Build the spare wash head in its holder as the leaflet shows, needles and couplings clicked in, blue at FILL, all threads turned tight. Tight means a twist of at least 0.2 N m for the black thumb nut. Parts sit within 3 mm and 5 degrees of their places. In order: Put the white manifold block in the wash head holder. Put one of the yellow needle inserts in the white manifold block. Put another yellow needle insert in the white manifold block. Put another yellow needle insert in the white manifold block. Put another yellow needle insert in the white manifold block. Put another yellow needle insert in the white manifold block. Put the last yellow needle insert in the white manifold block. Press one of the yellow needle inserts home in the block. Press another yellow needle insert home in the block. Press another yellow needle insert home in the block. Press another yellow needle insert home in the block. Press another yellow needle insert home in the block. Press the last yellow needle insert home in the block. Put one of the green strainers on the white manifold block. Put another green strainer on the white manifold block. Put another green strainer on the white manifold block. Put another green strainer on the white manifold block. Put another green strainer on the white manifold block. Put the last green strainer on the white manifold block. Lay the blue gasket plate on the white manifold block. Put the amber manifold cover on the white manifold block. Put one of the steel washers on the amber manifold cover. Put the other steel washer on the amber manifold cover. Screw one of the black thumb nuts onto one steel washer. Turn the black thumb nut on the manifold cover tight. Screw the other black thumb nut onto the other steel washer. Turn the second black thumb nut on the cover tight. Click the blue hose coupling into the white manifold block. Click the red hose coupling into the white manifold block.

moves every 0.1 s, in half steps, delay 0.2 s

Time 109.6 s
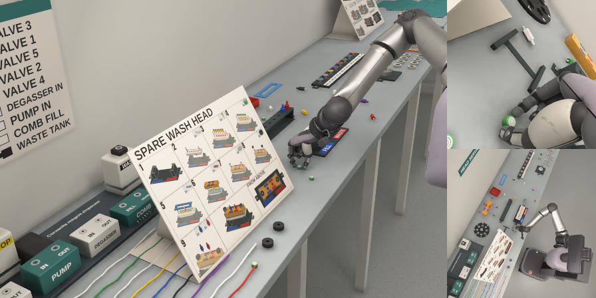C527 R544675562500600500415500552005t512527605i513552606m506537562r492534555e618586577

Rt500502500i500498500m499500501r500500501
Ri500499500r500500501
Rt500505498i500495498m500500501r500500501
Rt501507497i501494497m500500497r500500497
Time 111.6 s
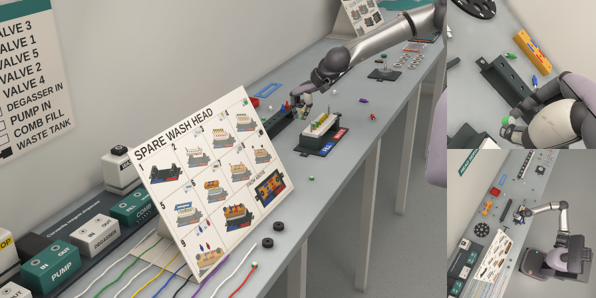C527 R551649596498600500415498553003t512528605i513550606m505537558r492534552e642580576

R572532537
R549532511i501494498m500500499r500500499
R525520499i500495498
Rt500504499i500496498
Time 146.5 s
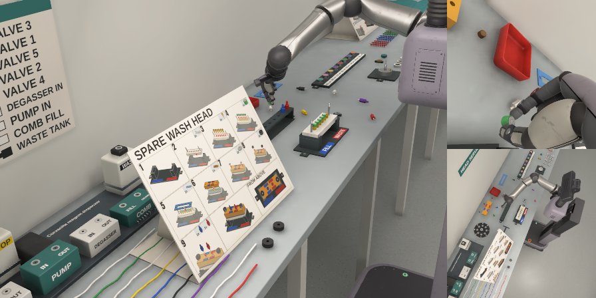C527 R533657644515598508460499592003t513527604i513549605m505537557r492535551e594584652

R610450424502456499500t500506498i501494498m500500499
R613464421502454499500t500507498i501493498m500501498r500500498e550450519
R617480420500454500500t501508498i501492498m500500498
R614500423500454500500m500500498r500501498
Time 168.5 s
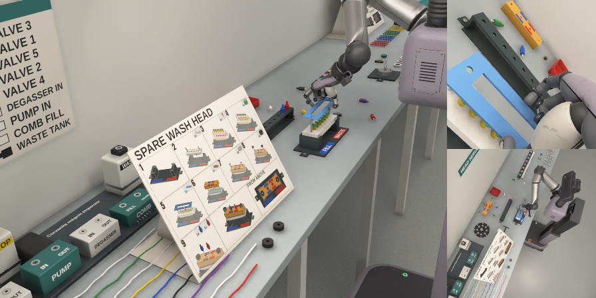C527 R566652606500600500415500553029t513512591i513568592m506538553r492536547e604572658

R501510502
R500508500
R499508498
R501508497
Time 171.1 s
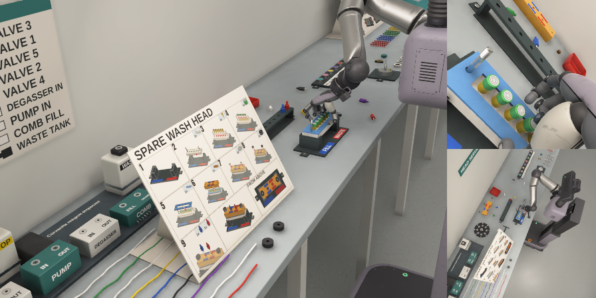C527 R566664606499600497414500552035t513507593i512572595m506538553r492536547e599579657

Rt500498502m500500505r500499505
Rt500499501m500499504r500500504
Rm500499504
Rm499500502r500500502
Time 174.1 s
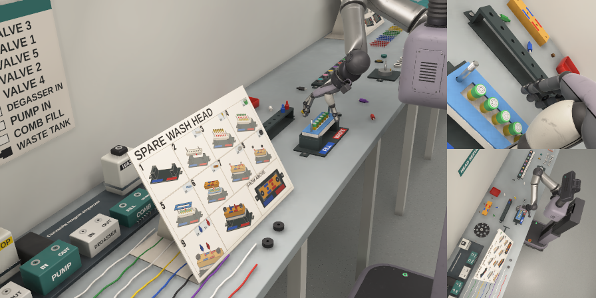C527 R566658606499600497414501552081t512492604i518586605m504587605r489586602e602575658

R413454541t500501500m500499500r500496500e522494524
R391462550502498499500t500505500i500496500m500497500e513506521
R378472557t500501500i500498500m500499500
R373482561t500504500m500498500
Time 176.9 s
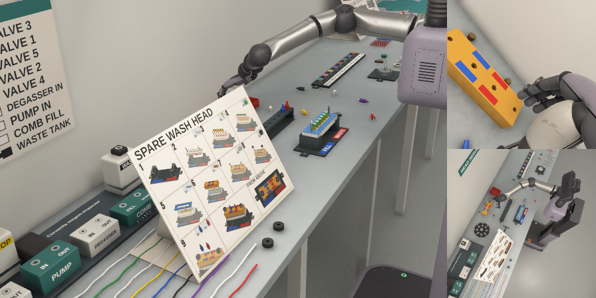C527 R497659637499600500414499550067t513500605i517579606m504579605r489580602e583596648

B520522500
B509510500
hold
hold
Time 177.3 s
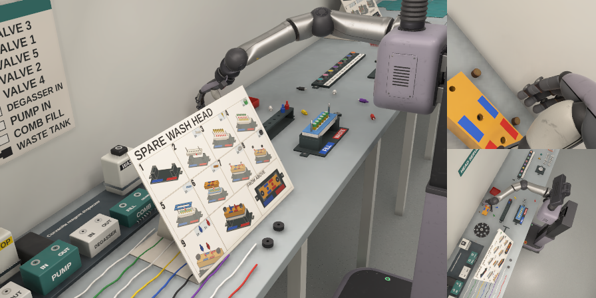C527 R480660632501600500414500550067t513500605i517579606m504580605r489580602e572596644

hold
hold
hold
hold
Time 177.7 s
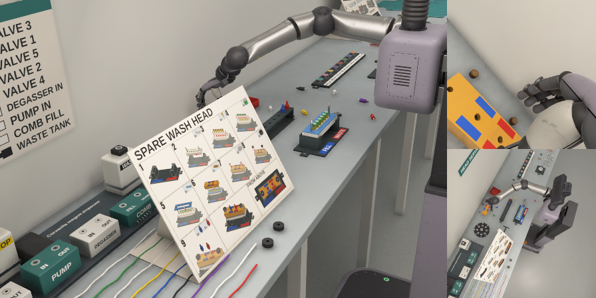C527 R482659633500600500414500550067t513500605i517579606m504580605r489580602e571596644

hold
R504516500
R503538501
R503556501
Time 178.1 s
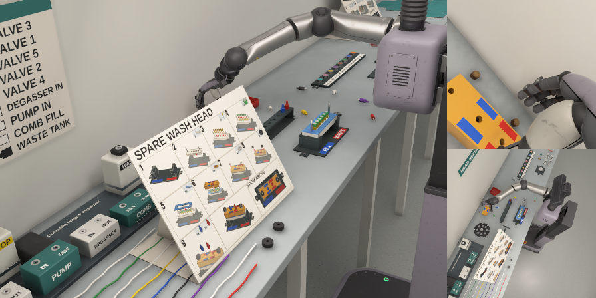C527 R481659633500600500414500550067t513500605i517579606m504579605r489580602e571596644

R503560501
R502556499
R502546499
R501530497
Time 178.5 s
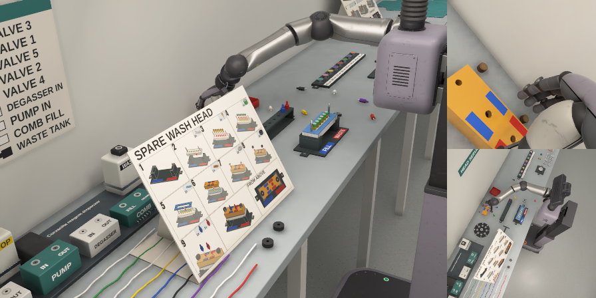C527 R481668633500600500414500550067t513500605i517579606m504580605r489580602e570601644

hold
hold
Rt500503500i500497500m500496500r500496500
Rt500511500i500489500m500488500r500488500
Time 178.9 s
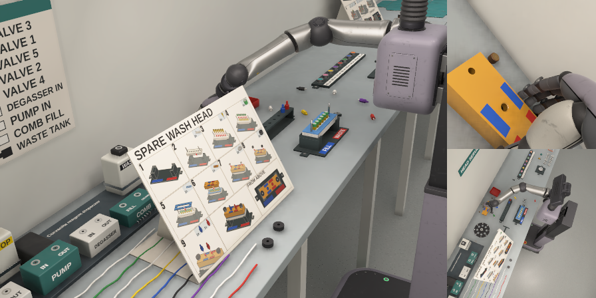C527 R481673633500600500413500550067t513500605i517579606m504580605r489580602e570603643

Rm500488500
Rt500510500i500490500m500488500r500488500
Rt500510500i500491500m500498500r500495500
Rt500503500i500499500r500499500
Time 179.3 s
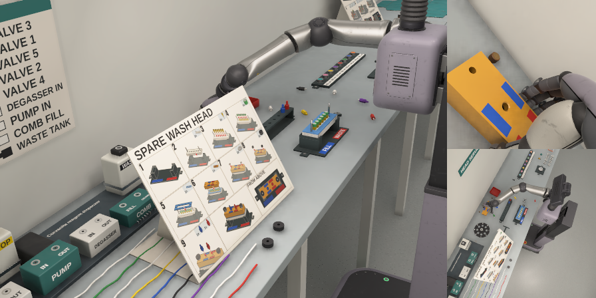C527 R481673633500600500413500550048t513508605i517569606m504569605r489569602e570603643

Rt501515498i500495499m500497499r500498499
Rt501525495i500489498m500493498r500497499
Rt501528493i500485497m500492498
Rt501529493i500482497m500489498r501496500
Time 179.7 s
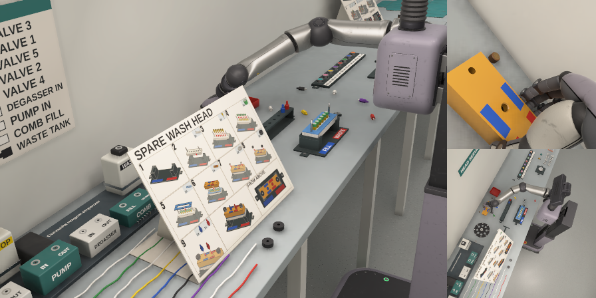C527 R481673633500600500413500550046t513510605i518568606m504568605r489568602e570603643

hold
Rm500489498
Rt501529493
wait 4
R504496499
hold
hold
hold
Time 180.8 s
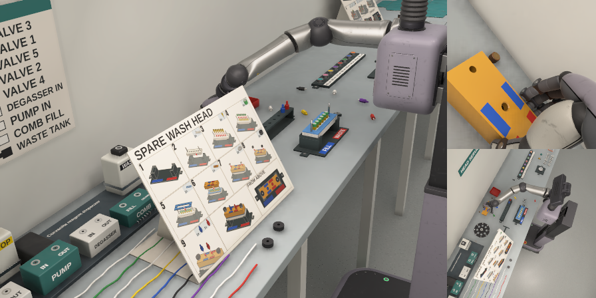C527 R482673633500600500414500550044t513510605i518567605m503567605r490567602e570603643

R502478499
R507458502
R526436518
R552426533
R577428554t500530493r500496499
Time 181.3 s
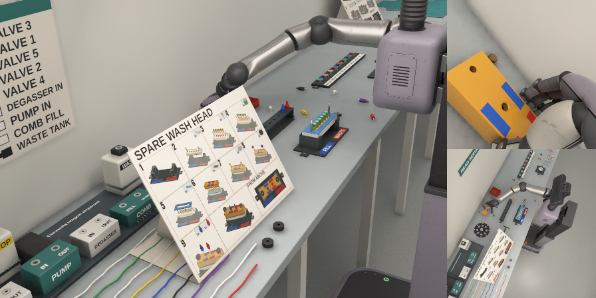C527 R482670633500600500413500550044t514510605i518567605m503567605r490567602e571600645

R594434564
R603444571
R608450574
R611456575500502500500
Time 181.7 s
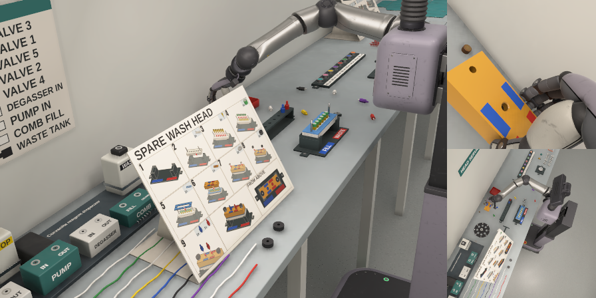C527 R494659642500600500413499550044t513510605i518567605m503567605r490567602e582587659

R613460574e612466577
R614464576
R614466576499502498500
R614468576
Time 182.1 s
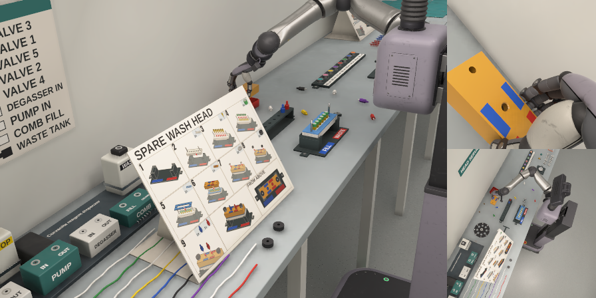C527 R511652654499600500414499551044t513510605i518567605m503567605r490567602e600581672

R612468577
R612470577
R612472577
R614474576500502500500e641538526
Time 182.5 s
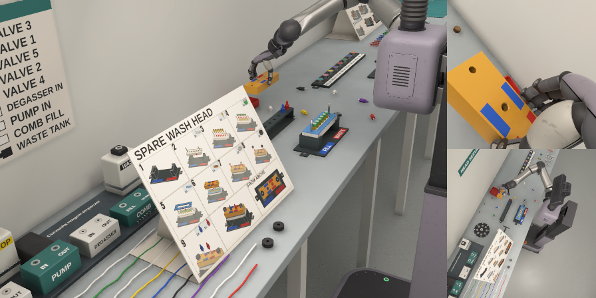C527 R527648666499600500414500551044t513510605i518567605m503567605r490567602e615579678

R614476576
R610480573
R602484569
R585490557
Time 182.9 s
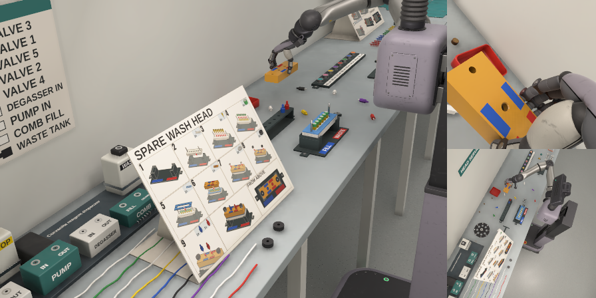C527 R548643680499600500415499552044t513510605i518567605m503567605r490567602e644587683

R564496544
R540498525
hold
hold
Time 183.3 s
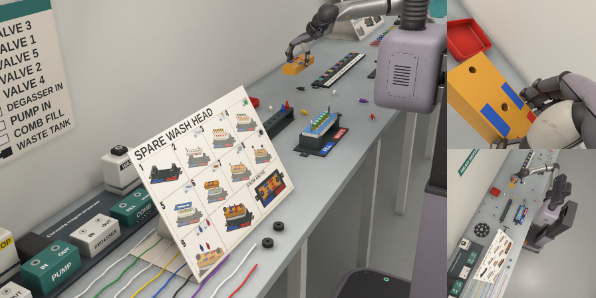C527 R561642689499600500415499552044t513510605i518567605m503567605r490567602e657594682

hold
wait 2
Rt499530493i499483497m501490498
R497498499
hold
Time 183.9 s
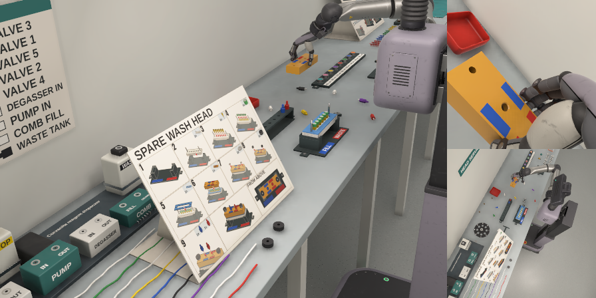C527 R563642690499600500415500552044t513510605i518567605m503567605r490567602e659597681

hold
hold
hold
B497504500
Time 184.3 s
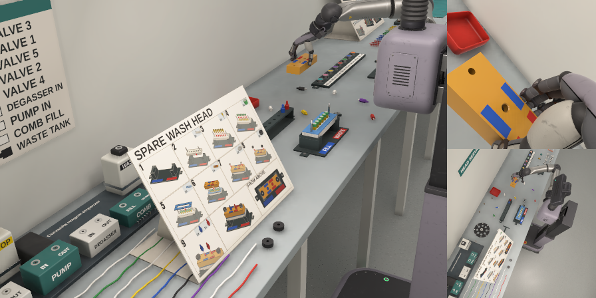C527 R563642691500600500415500552044t512510605i517567605m504567605r490568602e659597681

B491513500
Rt502530493 B485522500
B479531500
B474538500
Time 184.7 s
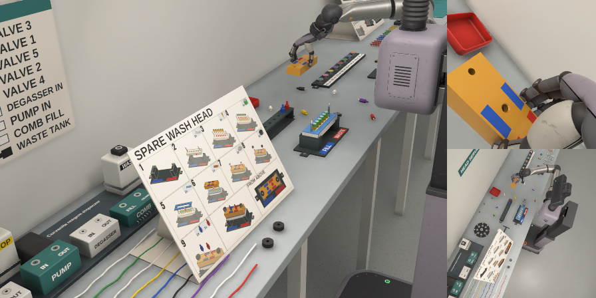C527 R563642685500600499415500552044t512510605i517567605m504567605r490568602e659596675

R500496496 B470544500
B467549500
B465552499
B464554499
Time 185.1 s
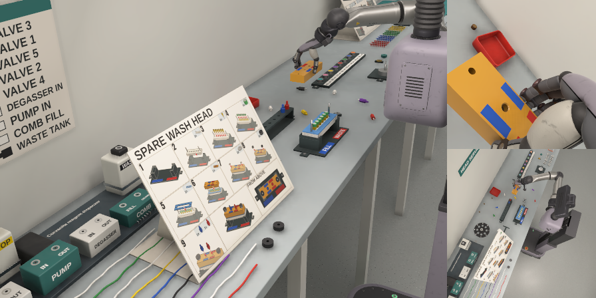C527 R564642662500600500415500552044t512510605i517567605m504567605r490568602e660596653

B463554500
B464553500
B466550500
B469546500
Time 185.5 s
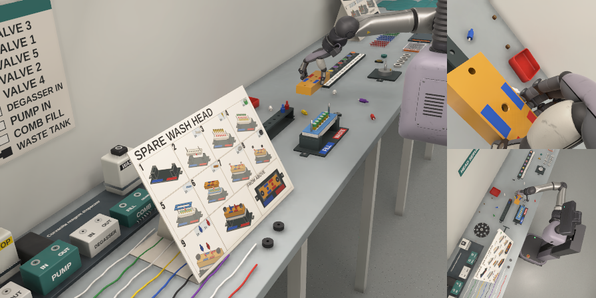C527 R565642633500600500415500552044t512510605i517567605m504567605r490568602e661597624

B472541500
B477534499
B483526500
B489517500
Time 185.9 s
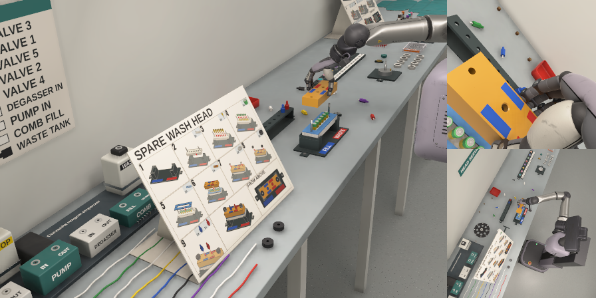C527 R566642613499600500415500552044t512510605i517567605m504567605r490568602e662597606

B494508500
hold
Rt503530493r500496500
hold
